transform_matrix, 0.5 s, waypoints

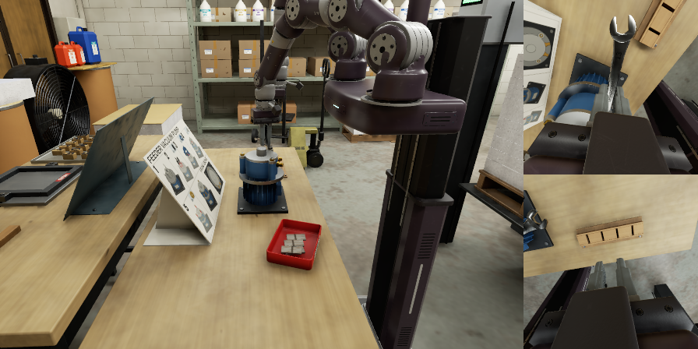R 272 -405 230, 0 0 -100, 1 -100 0, 20. L 333 -212 186, 0 2 -100, -97 -24 -1, 12. Base. Camera 373 893 534, -2 -92 -40, -100 3 -1
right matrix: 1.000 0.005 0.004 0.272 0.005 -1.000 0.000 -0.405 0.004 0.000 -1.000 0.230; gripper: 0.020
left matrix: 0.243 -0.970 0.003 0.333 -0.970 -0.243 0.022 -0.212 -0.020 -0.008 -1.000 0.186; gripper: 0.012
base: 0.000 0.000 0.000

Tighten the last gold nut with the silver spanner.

right matrix: 1.000 0.005 0.005 0.272 0.005 -1.000 0.001 -0.405 0.005 -0.001 -1.000 0.230
left matrix: -0.150 -0.989 0.003 0.305 -0.988 0.150 0.023 -0.213 -0.023 0.001 -1.000 0.185; gripper: 0.000
